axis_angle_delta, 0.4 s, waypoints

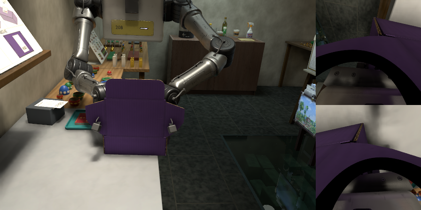R 577 -25 845, 1 0 -100, 6 -100 0, 10. L 566 185 847, 0 1 -100, 5 -100 -1, 11. Base. Camera 1422 180 1340, -92 -3 -38, -4 100 4

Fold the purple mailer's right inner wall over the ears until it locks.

right position: -0.3 -0.2 0.4; rotation: 1.00 -0.09 0.00 0.5; gripper: 2.3
left position: -0.2 -0.1 0.0; rotation: 0.14 -0.30 -0.94 0.4; gripper: 2.3
base: 0.0 0.0 0.0
